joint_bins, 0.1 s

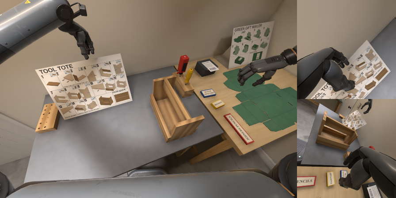R joints 75 101 -84 80 144 -78 -87, 484 -504 233, -1 -1 -100, 28 96 -1, 40, tips 17 19 123, 26 75 125, 6 75 125, -15 75 121. L joints 67 71 -47 104 77 -89 52, 611 248 332, -24 -5 -97, -97 -10 24, 50, tips 17 -14 124, 26 -79 125, 6 -81 124, -16 -84 121. Torso joints 755. Base. Head -3 53. Camera 123 -4 621, 60 -3 -80, -5 -100 0

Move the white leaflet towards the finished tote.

128 128 128 128 128 128 128 107 128 128 128 128 128 128 128 128 128 128 128 128 135 117 123 100 130 121 119 120 128 127 128 128 129 128 128 128 128 128 128 128 128 128 128 128 128 128
